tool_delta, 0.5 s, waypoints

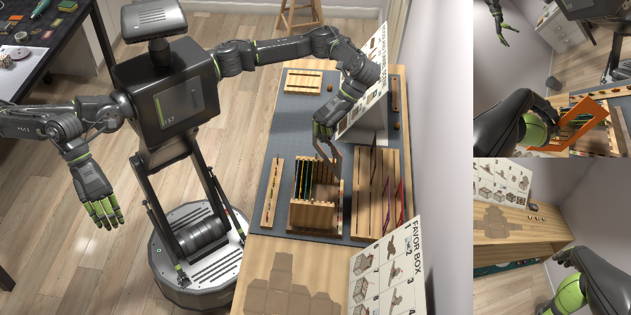R -387 949 720, 0 100 0, 54 0 -84, 96, tips 15 -12 123, 21 106 124, 4 106 125, -13 107 122, -28 104 102. L 192 1015 988, 5 99 -13, 94 0 33, 0, tips 15 -40 124, 24 -54 125, 6 -53 125, -10 -41 59, -21 -40 54. Base. Camera 1332, -5 74 67, 100 7 0

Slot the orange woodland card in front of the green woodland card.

R499500500500500500500 L491462524507499558500t500494498i499502499m500504498r500500500l500501501 B500500500
